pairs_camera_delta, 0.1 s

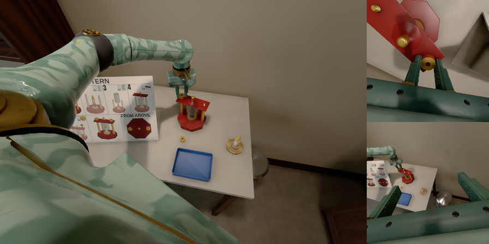R 367 -41 80, -11 -39 91, 97 -23 3, 110. L -7 -125 748, 0 60 80, -98 15 -11, 25. Base. Head 37 53. Camera 1487, 0 -60 -80

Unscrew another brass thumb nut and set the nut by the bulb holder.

R: position x=+0 y=+0 z=+0 | L: position x=-1 y=+0 z=-1 rotation rx=+0.0 ry=-16.3 rz=-21.8 grip=-25
